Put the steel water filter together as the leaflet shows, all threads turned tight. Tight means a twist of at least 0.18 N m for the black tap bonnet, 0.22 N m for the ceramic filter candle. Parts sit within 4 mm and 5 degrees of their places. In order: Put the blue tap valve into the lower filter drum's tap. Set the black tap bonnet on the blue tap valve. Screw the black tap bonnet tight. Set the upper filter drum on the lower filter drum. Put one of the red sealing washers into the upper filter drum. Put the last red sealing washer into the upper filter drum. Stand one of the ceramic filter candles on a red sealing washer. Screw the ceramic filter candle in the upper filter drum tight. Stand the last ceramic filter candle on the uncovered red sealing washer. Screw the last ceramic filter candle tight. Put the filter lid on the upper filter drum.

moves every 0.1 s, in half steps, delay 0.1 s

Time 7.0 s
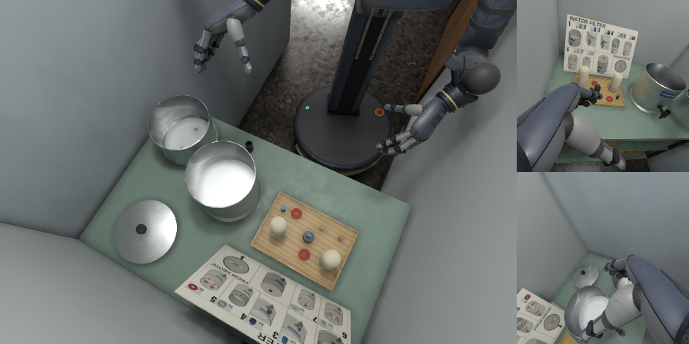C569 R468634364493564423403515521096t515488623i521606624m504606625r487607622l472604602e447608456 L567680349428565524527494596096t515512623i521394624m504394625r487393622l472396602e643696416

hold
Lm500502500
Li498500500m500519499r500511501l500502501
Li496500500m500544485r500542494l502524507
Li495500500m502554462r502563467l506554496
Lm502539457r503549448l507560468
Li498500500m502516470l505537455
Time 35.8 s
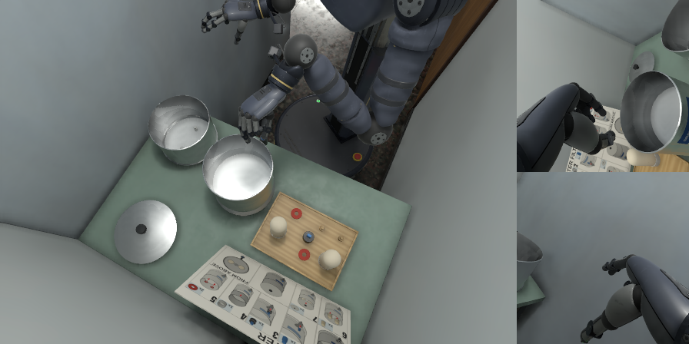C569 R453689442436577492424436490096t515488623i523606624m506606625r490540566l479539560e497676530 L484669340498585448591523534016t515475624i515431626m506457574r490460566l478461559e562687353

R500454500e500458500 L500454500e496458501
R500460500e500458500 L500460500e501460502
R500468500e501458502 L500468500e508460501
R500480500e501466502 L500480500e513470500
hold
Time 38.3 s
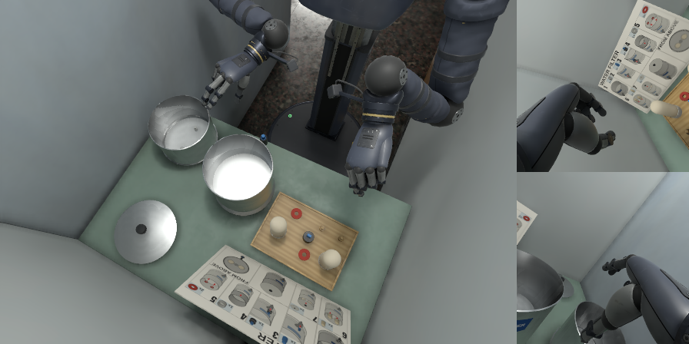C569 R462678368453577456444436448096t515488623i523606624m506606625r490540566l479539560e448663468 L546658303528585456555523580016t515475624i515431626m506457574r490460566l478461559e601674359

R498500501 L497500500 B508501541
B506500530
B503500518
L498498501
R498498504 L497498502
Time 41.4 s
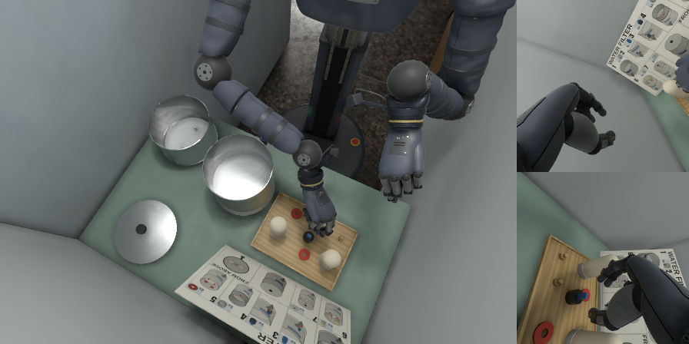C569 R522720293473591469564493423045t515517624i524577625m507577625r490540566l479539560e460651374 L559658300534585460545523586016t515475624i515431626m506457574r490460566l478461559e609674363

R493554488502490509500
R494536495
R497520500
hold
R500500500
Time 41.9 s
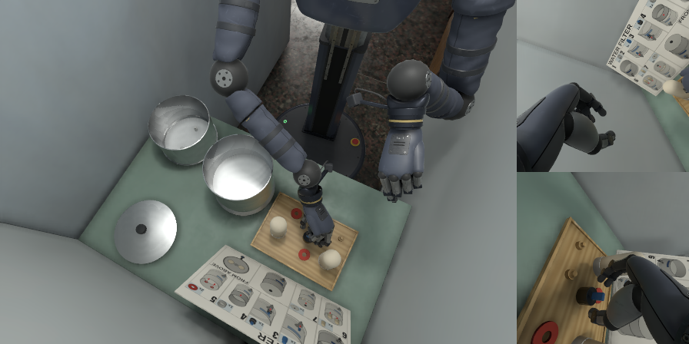C569 R521732289469590469570500429045t515517624i524577625m507577625r490540566l479539560e468652371 L559658301534585460545523586016t515475624i515431626m506457574r490460566l478461559e609674363

hold
R497502500
R496516495502502499500
R495532494502504499500
R495536494
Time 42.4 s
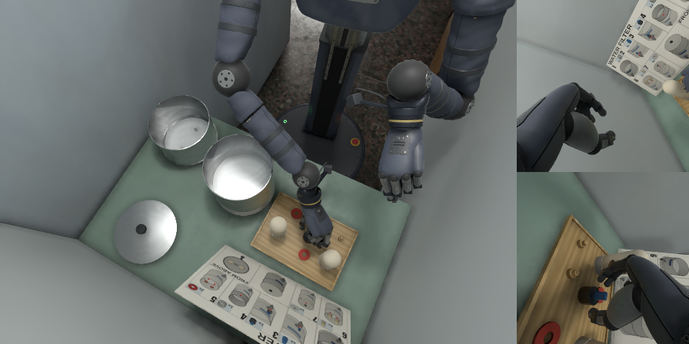C569 R520735288469590470570500428045t515517624i524577625m507577625r490540566l479539560e469652371 L559658301534585460545523586016t515475624i515431626m506457574r490460566l478461559e609674363

R496532495
R498518497
hold
hold
Rt500505500i500496500m500496500
R500500500m500495500
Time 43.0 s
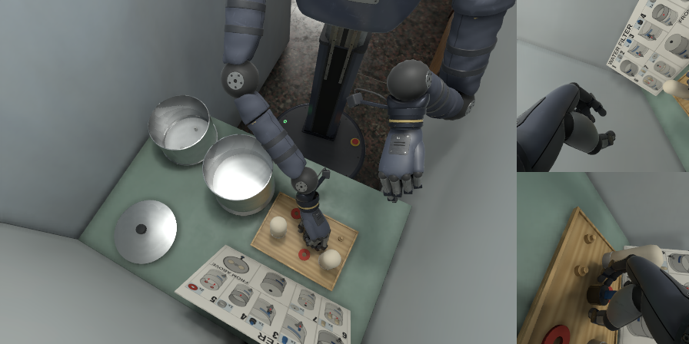C569 R520740287469590470569500428045t515517624i524577625m507577625r490540566l479539560e474654371 L559658300533585460545523586016t515475624i515431626m506457574r490460566l478461559e609674363

R502500499t500505500i500495500m500495500
Rt500504500i500496500m500495500
Rt500504500i500496500m500495500
Rt500504500i500496500m500495500
Rt500499500i500496500m500495500
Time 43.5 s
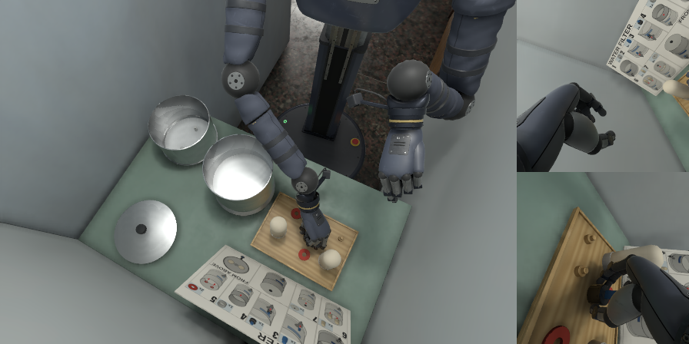C569 R520740287469590470569500428031t515524624i524570625m507569625r490540566l479539560e475654371 L559658300533585460545523586016t515475624i515431626m506457574r490460566l478461559e609674363

Rt500504499i500499500m499498499r500500499
Rt501513497i499496499m499496498r500500497l500500498
Rt502521494i499494498m499494497
Rt502520495i499492498m500492497r500500497l501500497
Rt501519495i499490498m500490497r500500497
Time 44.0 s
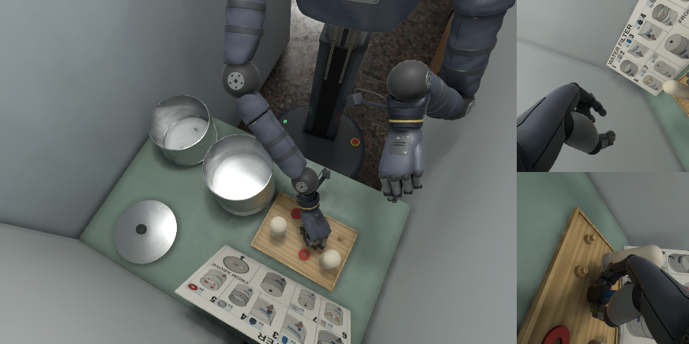C569 R520740287469590470569500428027t516526624i523569625m506567625r490540564l479539558e475654371 L559658300533585460545523586016t515475624i515431626m506457574r490460566l478461559e609674363

Rr500500497l501501498
Ri499489497r500500497l500500498
Rm500490496r500500497l500500498
hold
Ri499491498r500501497l500501498
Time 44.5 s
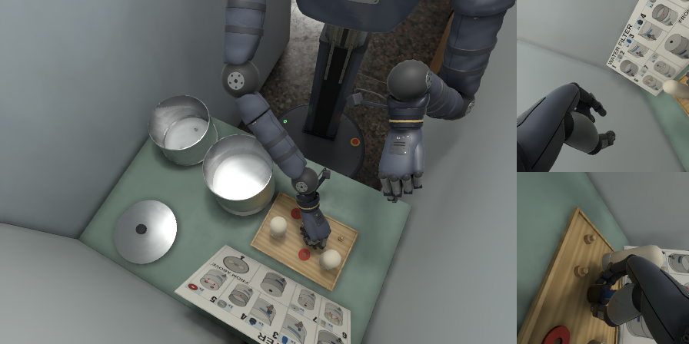C569 R520740287469590470569500428026t515526624i524568625m506567625r491540559l479540554e475654371 L559658300533585460545523586016t515475624i515431626m506457574r490460566l478461559e609674363

R500496500
R500494500
Rr499501499l500501498
hold
hold
R500476503r500502499
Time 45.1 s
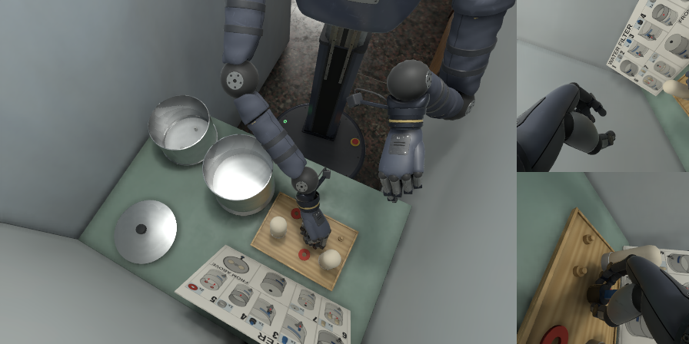C569 R520739287469590470569500428026t515526624i524568625m506567625r490541557l478541551e474654371 L559658300533585460545523586016t515475624i515431626m506457574r490460566l478461559e609674363

R497450502500502500500
R488422504500508500500e444474496
R481402512500516500500e436468496
R471388518500530500500e438470502
R463384524500540500500e448474505
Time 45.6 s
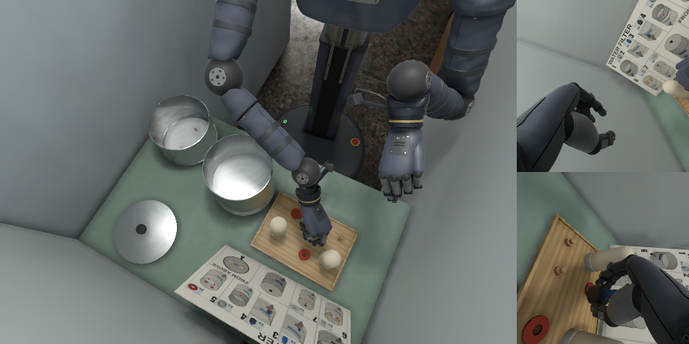C569 R518724289467590472565500424026t515526624i524568625m506567625r490543556l478542551e463649371 L559658300533585460545523586016t515475624i515431626m506457574r490460566l478461559e609674363

R458384530500548500500e458478505
R456386534500546500500e462478504
R453390541501520502500e445466510
R453394547501488502500e420452521
R459406552501466502500e410446534
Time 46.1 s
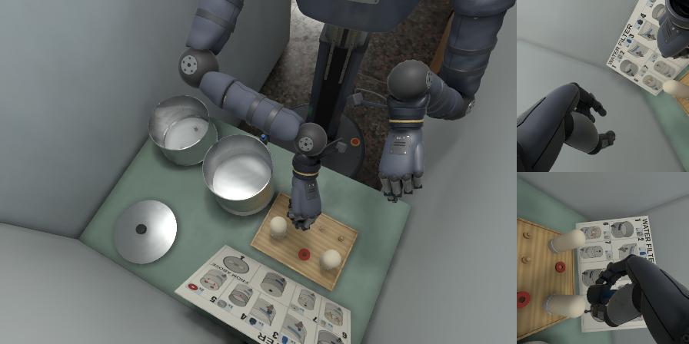C569 R506693297460590483537499407026t515526624i524568625m506567625r490543556l478542551e449642373 L559658300533585460545523586016t515475624i515431626m506457574r490460566l478461559e609674363

R466418554501452502500e412442543
R478432553503446500500e419438545
R488444550502444499500
R499458548502444499500
R508470549501442502500
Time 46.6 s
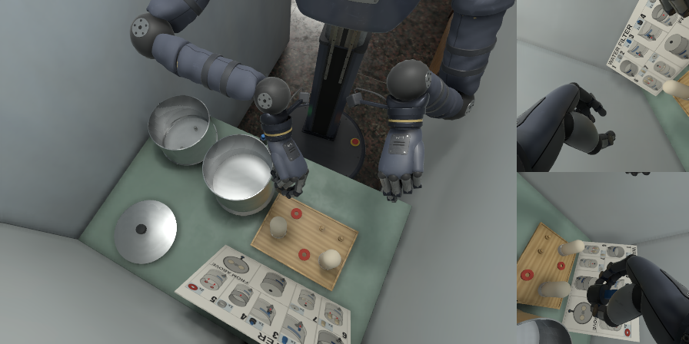C569 R499672311470590468572499430026t515526624i524568625m506567625r490543556l478542551e427627383 L559658301533585460545523586016t515475624i515431626m506457574r490460566l478461559e609674363

R518482547500442500500i498490498m500491497
R526492543502442499500
R531504537502442499500
R533510530500444500500
R535514526500444500500
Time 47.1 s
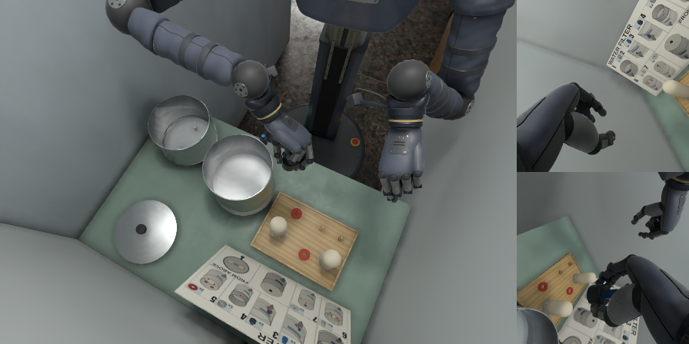C569 R504668322489590457597500476027t515526624i524568626m507567625r490543556l478542551e419617389 L559658301534585460545523586016t515475624i515431626m506457574r490460566l478461559e609674363

R536516523502444499500
R535518519502442499500
R535520519500442500500
R536520517500442500500
R537520515500442500500
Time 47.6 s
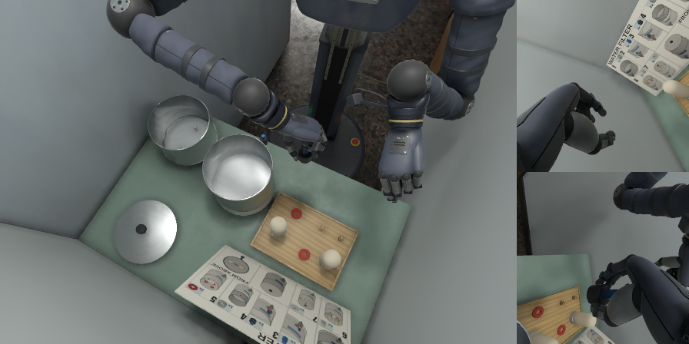C569 R515673329512590458596500529027t515526624i524568626m507567625r490543556l478542551e423616384 L559658300534585460545523586016t515475624i515431626m506457574r490460566l478461559e609674363

R537522515500444500500
R538524513500444500500
R540526512500444500500e551522455
R541526511500442500500e558514450
R545530513500442500500
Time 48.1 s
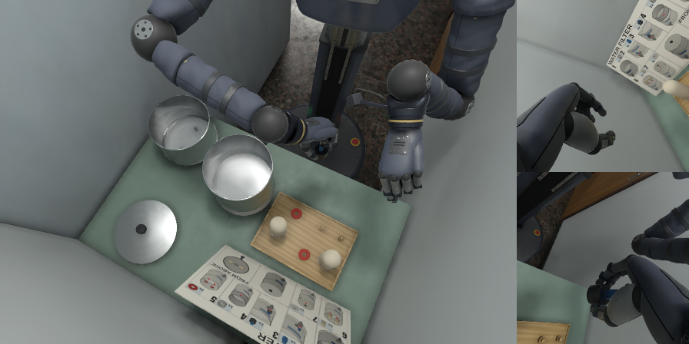C569 R525679333532590470568500573027t515526624i524568626m507567625r490543556l478542551e434623374 L559658301534585460545523586016t515475624i515431626m506457574r490460566l478461559e609674363

R548532513500444500500
R551534514500448500500
R551532514498452501500
R543528513498462501500
R532520508500476500500
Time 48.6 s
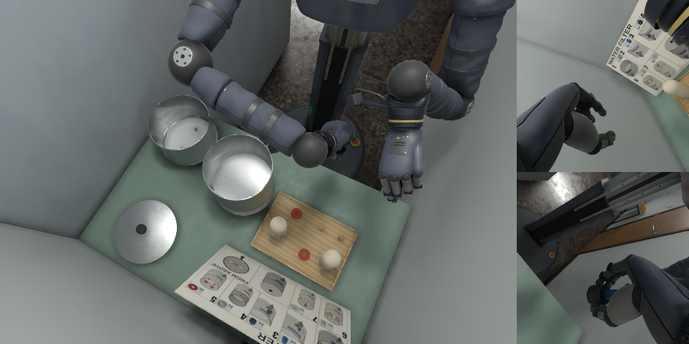C569 R539688337543590489524500597027t515526624i524568626m507567625r490543556l478542551e454629362 L559658300534585460545523586016t515475624i515431626m506457574r490460566l478461559e609674363

R516510505500488500500
Re506494495
R498500501
hold
hold
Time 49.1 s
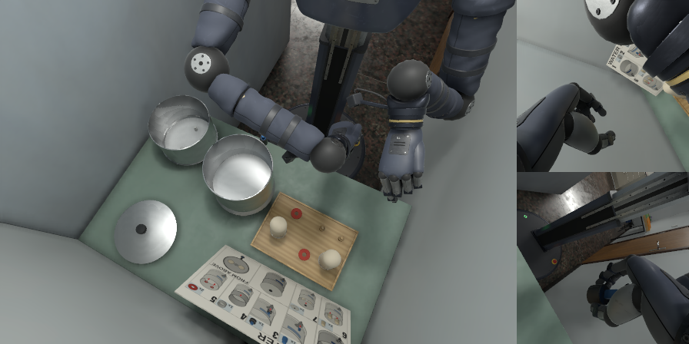C569 R543690339544590494512500599027t515526624i524568626m507567625r490543556l478542551e460629359 L559658300533585460545523586016t515475624i515431626m506457574r490460566l478461559e609674363

B500500494
B500500483
B500500470
L496500501 B500500458
R496500501 B500500448
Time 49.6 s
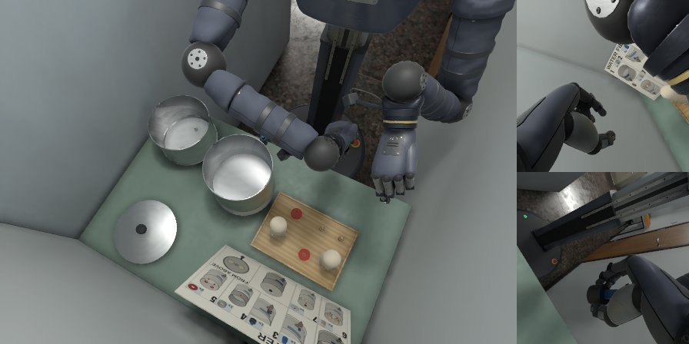C569 R540690339543590492517500599027t515526624i524568626m507567625r490543556l478542551e457629363 L554658300531585459549523584016t515475624i515431626m506457574r490460566l478461559e606674360

L496498501 B500500440
R498500501500502500500 B500500433
L498500501 B500500428
B500500424
B500500422
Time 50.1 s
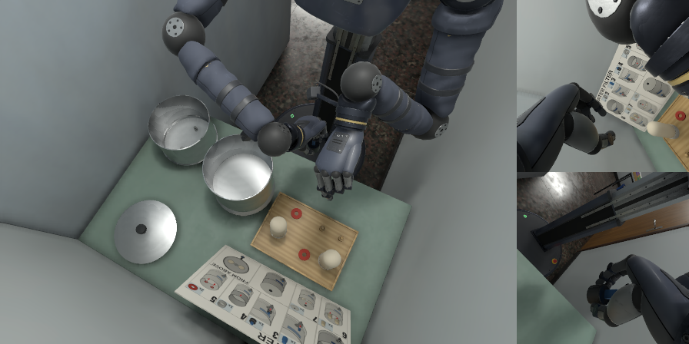C569 R519691343540590482540500592027t515526624i524568626m507567625r490543556l478542551e444630386 L523658302521585452567523571016t515475624i515431626m506457574r490460566l478461559e589674349

B500500423
B500500425
B500500430
B500500436
B500500444
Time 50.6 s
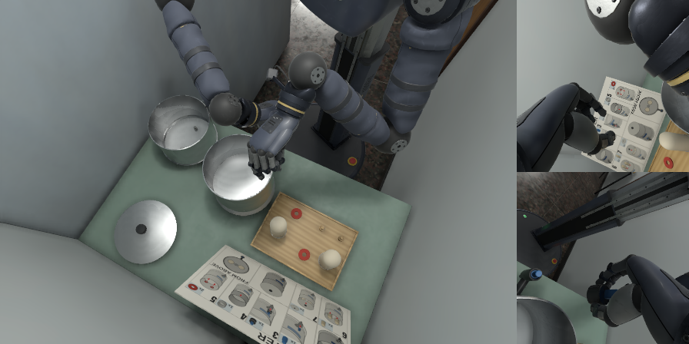C569 R497691355534590472564500577027t515526624i524568626m507567625r490543556l478542551e437630417 L489658314507585448584523549016t515475624i515431626m506457574r490460566l478461559e565674340

B500500453
B500500464
L503500498 B500500475
Ri498489497 B500500487
R503500498500498500500 L503500498
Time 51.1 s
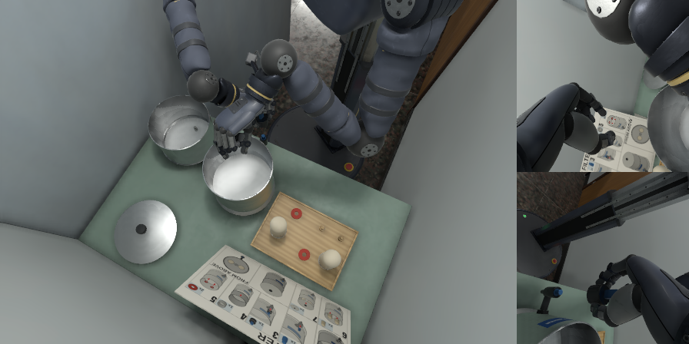C569 R485691364529590467576500565027t515526624i524568626m507567625r490543556l478542551e437630435 L472658325499585448591523535016t515475624i515431626m506457574r490460566l478461559e551674339

hold
hold
hold
hold
hold
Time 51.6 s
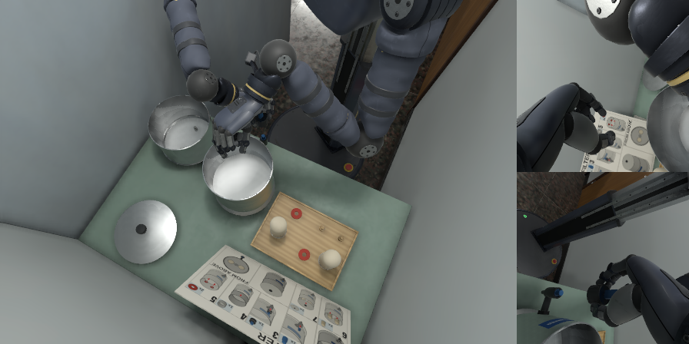C569 R486691364529590467575500566027t515526624i523568626m507567625r490543556l478542551e437630435 L471658325498585448591523534016t515475624i515431626m506457574r490460566l478461559e550674338

Re509524505
Re517544509
Re521550511
Re525550509
Re525544506
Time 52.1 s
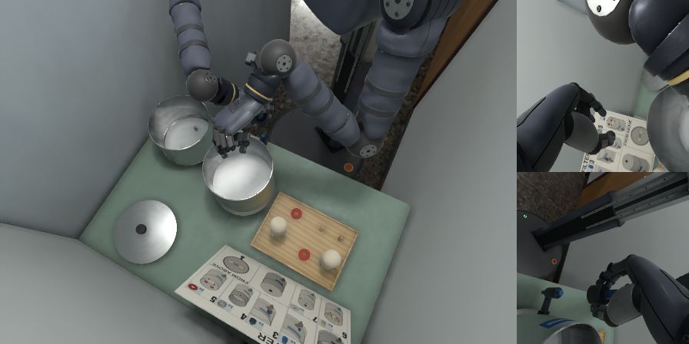C569 R485691364529590467575500566027t515526624i523568626m507567625r490543556l478542551e440637437 L471658325498585448591523535016t515475624i515431626m506457574r490460566l478461559e550674338

hold
hold
hold
R501516502498502501500
R501534504497504500500
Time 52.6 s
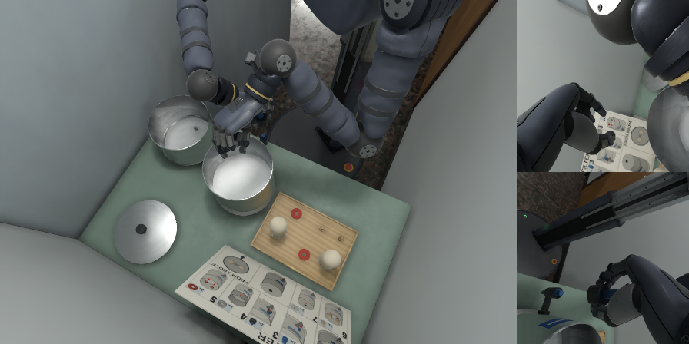C569 R486691364529590467575500566027t515526624i523568626m507567625r490543556l478542551e443642438 L471658325498585448591523534016t515475624i515431626m506457574r490460566l478461559e550674338

R500552503
R500562500500500500500
R502560499503498500500
R500552497
R502538499
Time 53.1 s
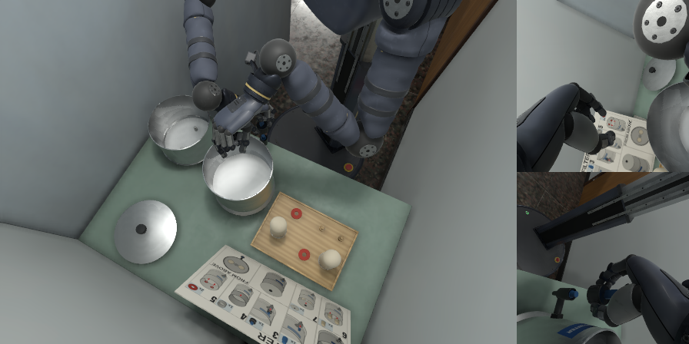C569 R486704365529590466576500565027t515526624i523568626m507567625r490543556l478542551e447648438 L471658325498585448591523534016t515475624i515431626m506457574r490460566l478461559e550674338

R501528502t500518495
R498514501
R498504501
hold
hold
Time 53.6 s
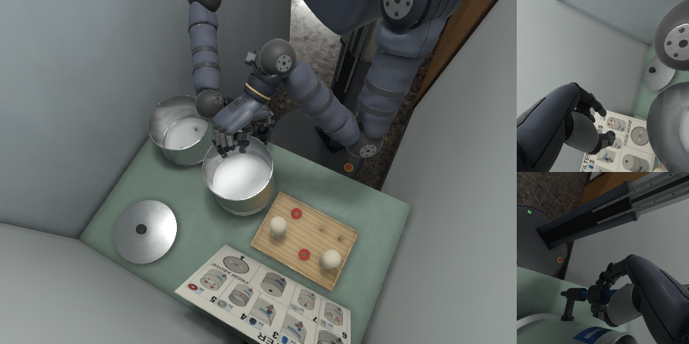C569 R486710364529590467576500565027t514526624i523568625m507567625r490543556l478542551e449650437 L471658325498585448591523534016t515475624i515431626m506457574r490460566l478461559e550674338

R500506500
R500514500
R500516500
R500516500
R500514500
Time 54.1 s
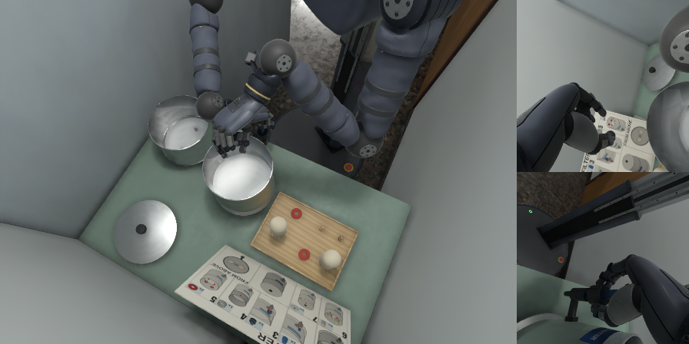C569 R485713364529590467576500565027t514526624i523568625m507567625r490543556l478542551e450650437 L471658325498585448591523534016t515475624i515431626m506457574r490460566l478461559e550674338

R500514500
R500514500
R500512500
R500506500
hold
